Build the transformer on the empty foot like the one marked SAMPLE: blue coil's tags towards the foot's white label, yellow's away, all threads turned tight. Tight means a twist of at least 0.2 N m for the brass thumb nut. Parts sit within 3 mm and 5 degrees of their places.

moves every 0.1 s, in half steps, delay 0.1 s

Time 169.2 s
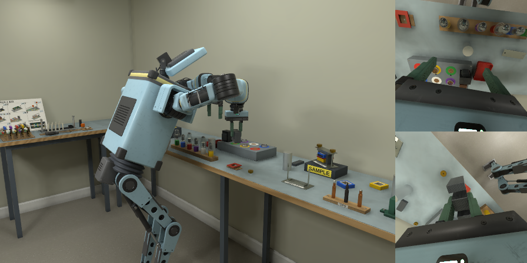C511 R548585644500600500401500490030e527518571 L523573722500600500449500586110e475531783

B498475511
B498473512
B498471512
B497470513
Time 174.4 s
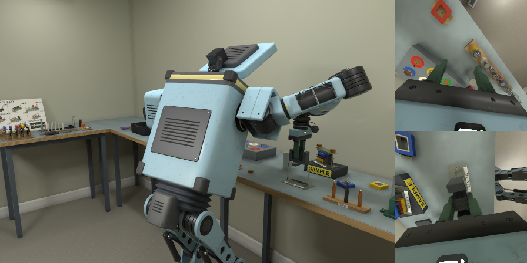C511 R614599598500600500422500437030e636512531 L529583695500600500404500528064e456540706

L408518586501462502500e407506481
L407518584501462502500e414510477
L405520581500464500500e421510473
L402518578500464500500
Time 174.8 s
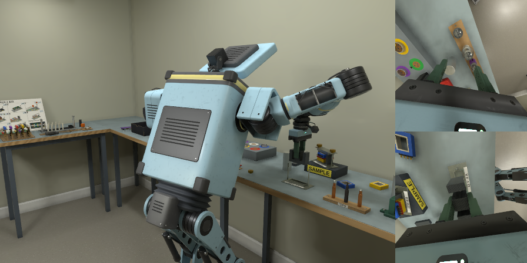C511 R614599598500600500422500437030e636512531 L508587713500600500400500500064e435542702

L394516569501462502500
L389516555501462502500
L383510541502462499500
L378506527500464500500
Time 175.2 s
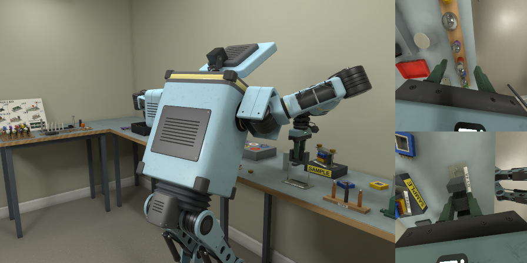C511 R614599598500600500422500437030e636512531 L485590728500600500404500472064e418544695

L373504511501464502500
L374502500501462502500
L374502493500462500500
L374500488500464500500e436502426
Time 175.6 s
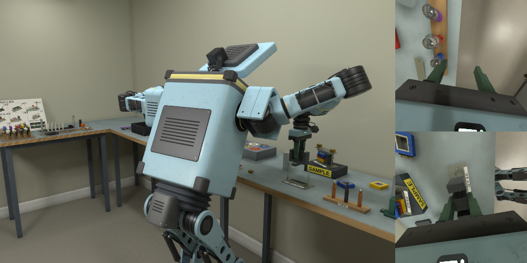C511 R614599598500600500422500437030e636512531 L454591730500600500418500443064e397544677

L373500486500464500500e443508427
L373500486500462500500
L374498488500462500500
L374500488499462503500
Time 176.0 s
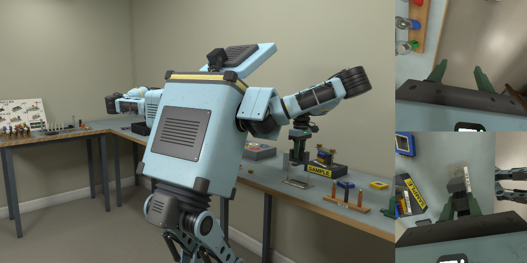C511 R614599598500600500422500437030e636512531 L427591727501600500437501422064e386545661

L373500486499464503500
L373500486500464500500e478504444
L373500486500466500500e483504454
L374500488501470502500e487504461
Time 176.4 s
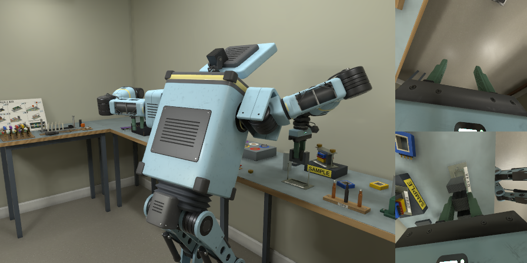C511 R614599598500600500422500437030e636513531 L399591724501600500460500408064e381545649

L374500488501474502500e492500473
L374500488500480500500e495498482
L377500489500486500500e498498497
L387500490501490502500e500498504
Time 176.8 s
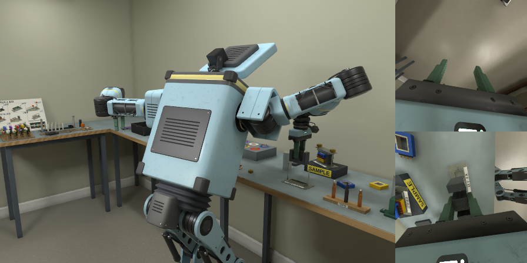C511 R614599598500600500422500437030e636512531 L375591722501600500474500403064e380545645

L413502492
L442500496
L471500498
hold
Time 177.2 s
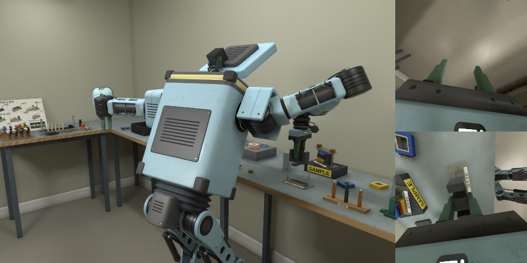C511 R614599598500600500422500437030e636512531 L358591720501600500478500403064e380545646

hold
hold
R499514498
R499536498
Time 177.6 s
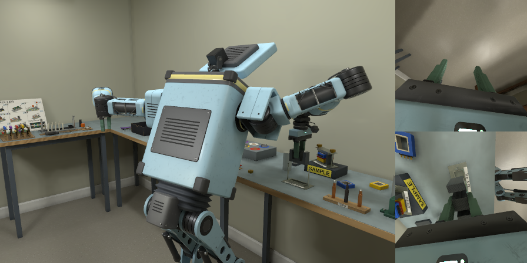C511 R614599598500600500422500437030e636512531 L358591720500600500477500403064e380545647

R499560498
R500576500
R500574500
R499558498
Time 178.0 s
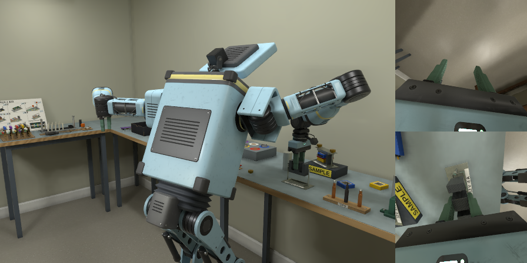C511 R614614598500600500422500437030e638516537 L358591720500600500477500403064e380545647

R499538498
R497522499
R498514501
R500512500
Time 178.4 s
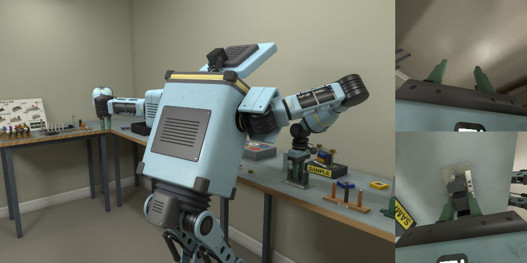C511 R614623598500600500422500437030e640520543 L358591720500600500477500403064e380545647

R500506500
hold
R499500498
hold
R500496500500500500500
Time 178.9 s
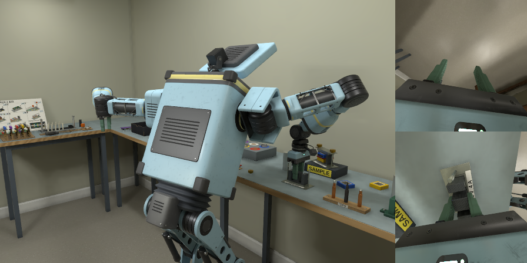C511 R614624598501600500422501437030e640521544 L358591720500600500477500403064e380545647

hold
hold
hold
R500500500500500500540
R500500500500500500540
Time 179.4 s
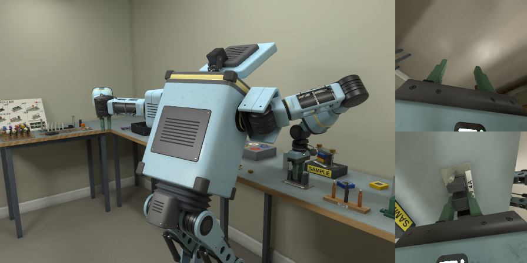C511 R614624598501600500422501437030e640521544 L358591720500600500477500403064e380545647

R500500500500500500540
R500500500500500500540
R500500500500500500534
hold
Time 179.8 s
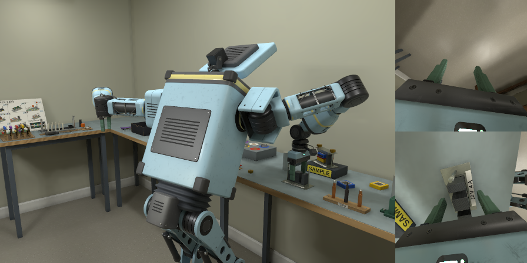C511 R614624598501600500422501437087e640521544 L358591720500600500477500403064e380545647

hold
hold
hold
R499484498
R499462498498500501500
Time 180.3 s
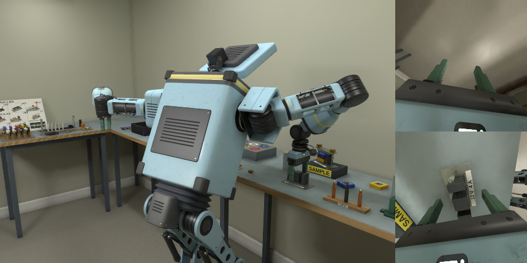C511 R614624598501600500422501437093e640521544 L358591720500600500477500403064e380545647

R500428500
R503398501500502500500
R518388499500520500500
R537394496500542500500
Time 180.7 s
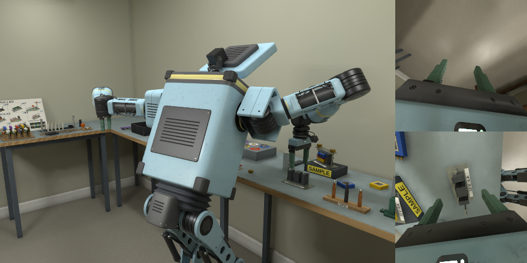C511 R615603597501600500419501442093e636513532 L358591720500600500477500403064e380545647

R558424493500562500500
R573460491498578501500e494512457
R579484490498584501500e498516471
R576494489498584501500
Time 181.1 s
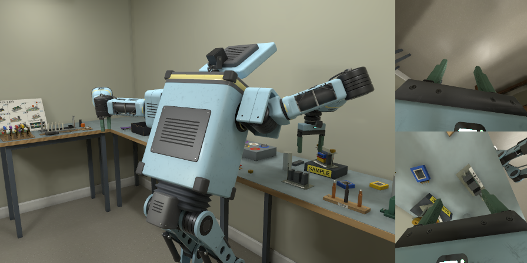C511 R629592595500600500400500492093e634514522 L358591720500600500477500403064e380545647

R575496490499584498500
R573498491499584498500
R573500491499584498500
R575500490499584498500
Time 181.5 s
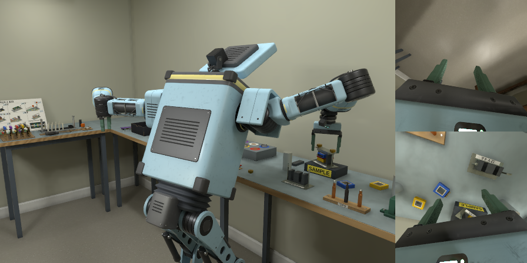C511 R646591593500600500415500553093e633514520 L358591720500600500477500403064e380545647

R575500490500584500500
R575502490500584500500
R575502490499584498500
R573502491499582498500
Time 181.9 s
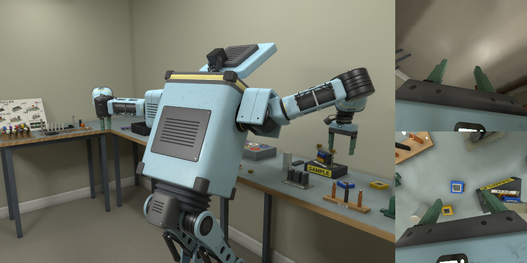C511 R662591591500600500464500593093e634513523 L358591720500600500477500403064e380545647

R573500491500582500500
R574500488500584500500
R575502490499584498500
R575506490499584498500
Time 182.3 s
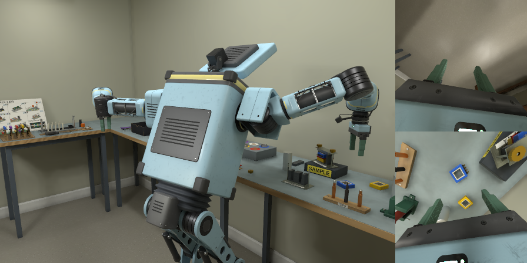C511 R676591589499600500518500598093e635513527 L358591720500600500477500403064e380545647

R573514491499584498500
R572522489499582498500
R572544489499580498500
R572568489500574500500
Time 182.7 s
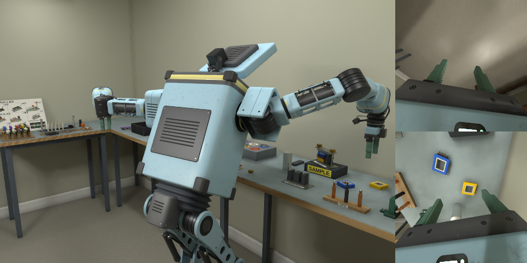C511 R692595587500600500573500569093e637515536 L358591720500600500477500403064e380545647

R555578492500550500500
R531576494499524498500
R512556498499508498500
R502534499
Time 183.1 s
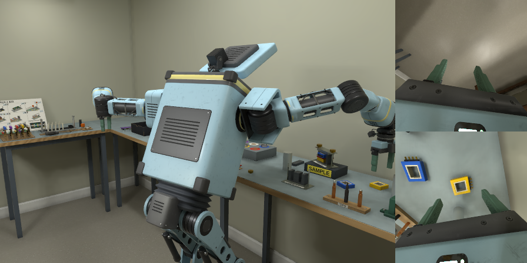C511 R702612586499600500591501542093e642528547 L358591720500600500477500403064e380545647

R500518500
R500512500
R500506500
hold
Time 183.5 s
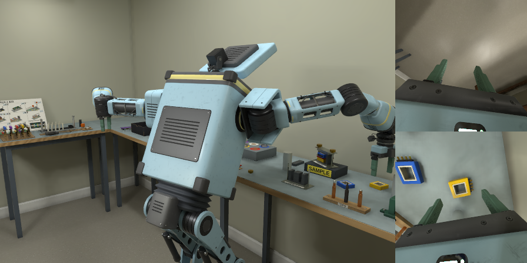C511 R702615586500600500591500542093e642529548 L358591720500600500477500403064e380545647

hold
R501518502
R502538503
R503556505500498500500
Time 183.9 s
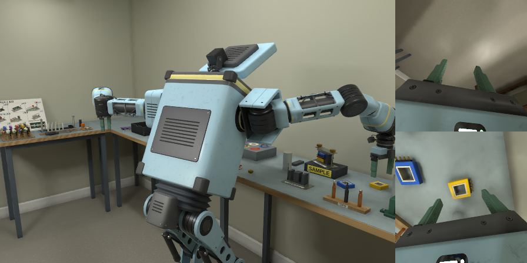C511 R702619586500600500591500542093e643532549 L358591720500600500477500403064e380545647

R502562503
R501550502
R500530500
R500514500
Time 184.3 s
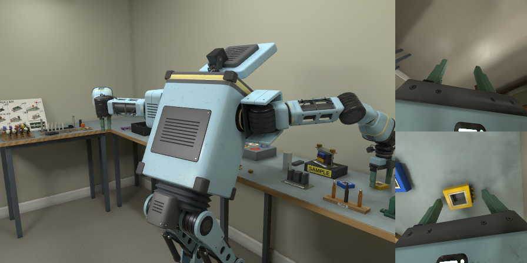C511 R702630587499600500590501543093e644538552 L358591720500600500477500403064e380545647

hold
hold
hold
R500500500500500500460
R500500500500500500460
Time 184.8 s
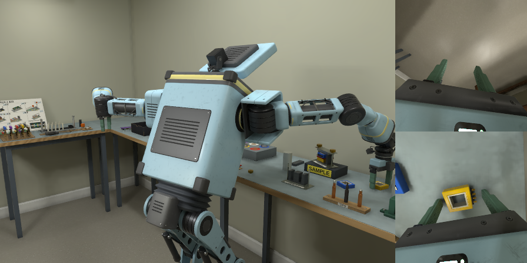C511 R702630587500600500590500543089e644539552 L358591720500600500477500403064e380545647

R500500500500500500460
R500500500500500500460
R500500500500500500490
R500500500500500500490
R500488500500500500490
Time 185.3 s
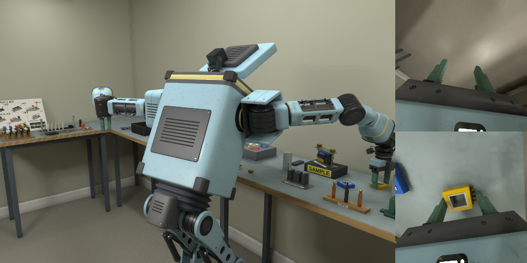C511 R702630587500600500590500543067e644539552 L358591720500600500477500403064e380545647

R498466501
R499434503
R501400502e492438482 Le501500502
R494380497e485424474
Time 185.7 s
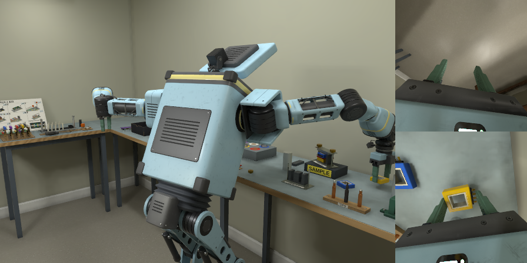C511 R702617587500600500590500543067e643530549 L358591720500600500477500403064e380545647

R482374489
R466392476
R443426459e474448409
R427450452
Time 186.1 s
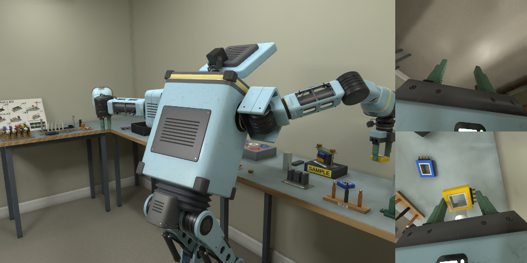C511 R695594582500600500590500543067e638515535 L358591720500600500477500403064e380545647

R423472449501502502500
R424488451
R425496453
R428496453
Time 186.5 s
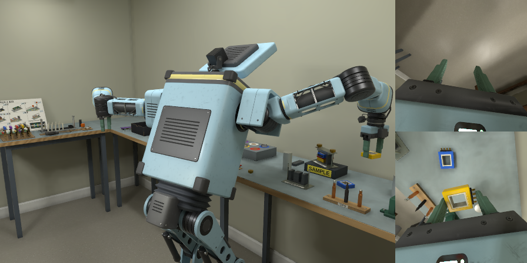C511 R681590572500600501591499542067e632513519 L358591720500600500477500403064e380545646

R428500453
R427500452
R414500441
R399498431
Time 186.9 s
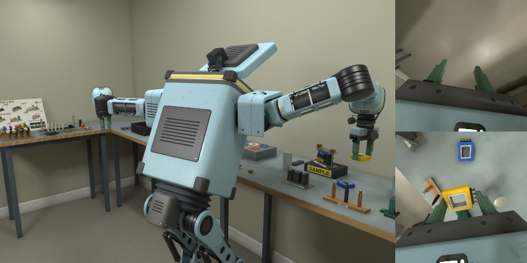C511 R665590561501600500591499542067e624511503 L358591720500600500477500403064e380545646

R394498426
R398498429
R419498442
R446498461
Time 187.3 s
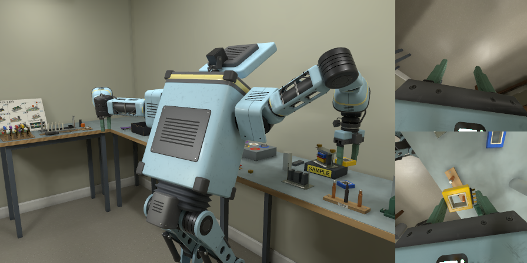C511 R643590546501600500591499541067e605499492 L358591720500600500477500403064e380545646

R473498481
R492498493501500502500
hold
hold
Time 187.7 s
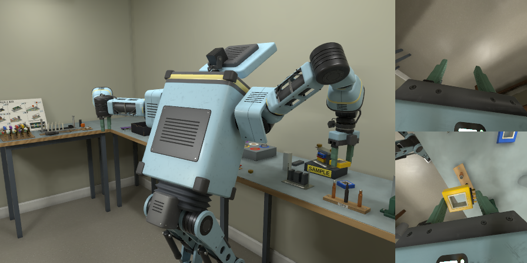C511 R638590542500600501591500541067e597496490 L358591720500600500477500403064e380545646

hold
B500503504
B501509510
B502517518
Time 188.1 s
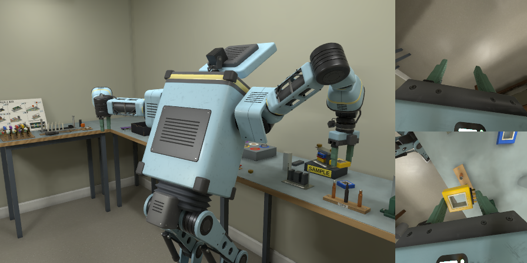C511 R638590543500600501591500542067e597496490 L357591720500600500478500402064e380545646

B503523525
B504528531
B504531535
B504533537
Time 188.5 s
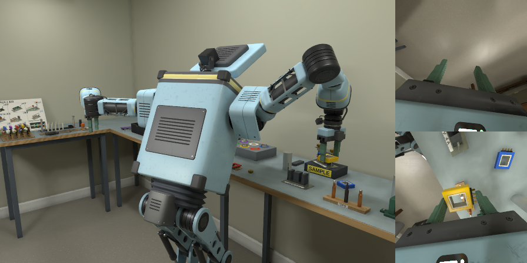C511 R632590562500600501587500549067e596496504 L337591715500600500486500401064e368545644

B504534538
B504533536
B503529532
B503524527
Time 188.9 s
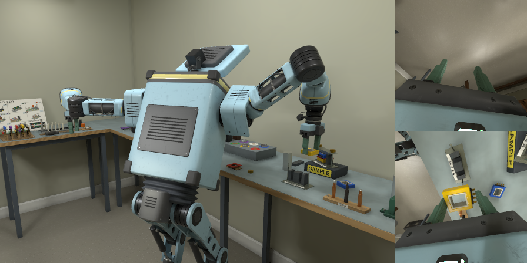C511 R621590587500600500581500559067e593496525 L312591706500600500497500400064e350545639

B502518521
B501512514
B501505506
hold
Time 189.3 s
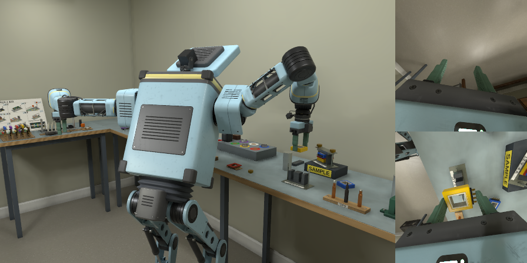C511 R615590599500600500578500563067e589496537 L299591700500600500503500400064e340545634

hold
hold
hold
hold
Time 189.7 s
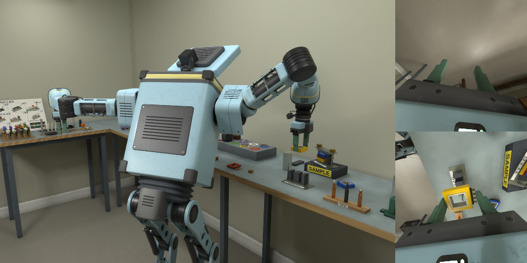C511 R615590598500600501578500563067e589496537 L300591700500600500503500400064e340545634

hold
hold
R500520500
R499540498
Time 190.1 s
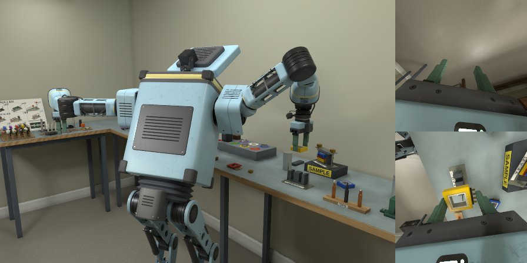C511 R615590598500600501578500563067e589496537 L300591700500600500503500400064e340545634

R499552498
R500552500
R500540500
R500524500
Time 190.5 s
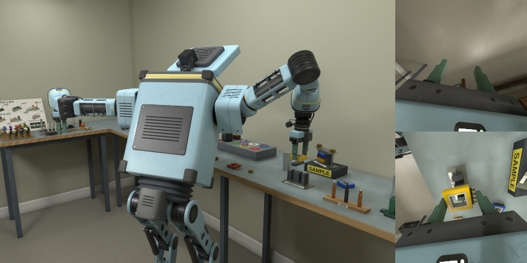C511 R615602598500600500578500563067e596500541 L300591700500600500503500400064e340545634

R499512498
R500506500
R500502500
hold
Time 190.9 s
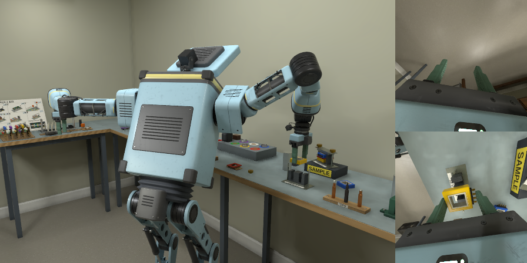C511 R615604598500600500578500563067e597500542 L300591700500600500503500400064e340545634

R500500500
R500500500
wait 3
R501516497500502500500
R503534496
R503544496
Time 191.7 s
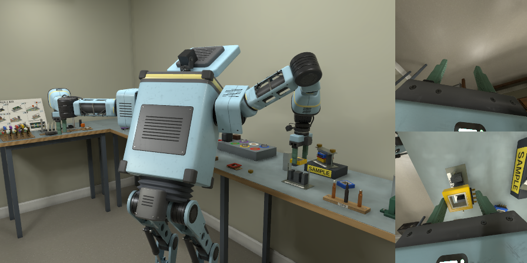C511 R616606598500600500578500563067e598501542 L300591700500600500503500400064e340545634

R501544497
R500532500
R500522500
R500524500
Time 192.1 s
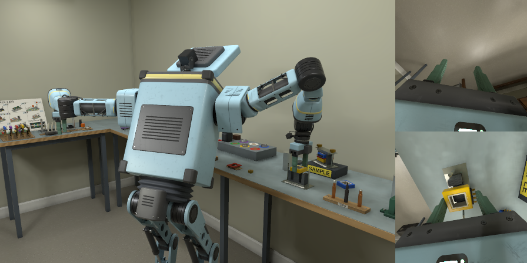C511 R616615597500600500578500562067e602505545 L300591700500600500503500400064e340545634

R500530500
R498536501
R498536501
R500530500
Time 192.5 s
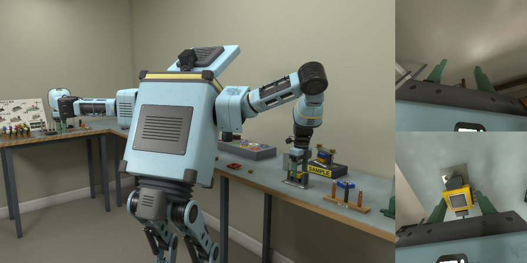C511 R616621597500600500578500562067e606510547 L300591700500600500503500400064e340545634

R500520500
hold
hold
hold
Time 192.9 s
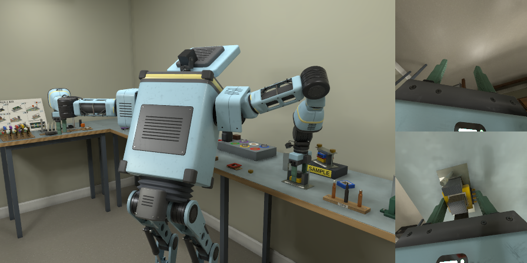C511 R616626598500600500578500562067e608513548 L300591700500600500503500400064e340545634

R500504500500500500522
hold
hold
hold
hold
